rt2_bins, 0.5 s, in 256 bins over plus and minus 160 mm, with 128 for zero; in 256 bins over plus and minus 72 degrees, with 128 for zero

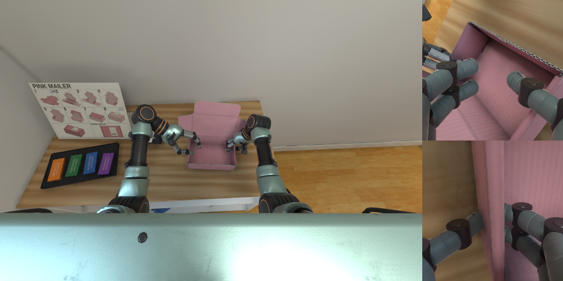R 492 -106 43, 1 34 -94, 0 94 34, 4, tips 0 -16 143, 12 5 143, -12 5 143. L 432 73 167, -19 -71 -68, -46 67 -58, 26, tips 0 22 146, 12 -21 146, -12 -21 147. Base. Head 0 60. Camera 118 0 770, 50 0 -86, 0 -100 0

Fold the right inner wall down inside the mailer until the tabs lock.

0 128 128 128 128 128 128 255 128 128 128 128 128 128 128 128 128 106 89 123 125 182 153 202 128 128 128 128 128 128 128 128 128 128 128 128 128 128
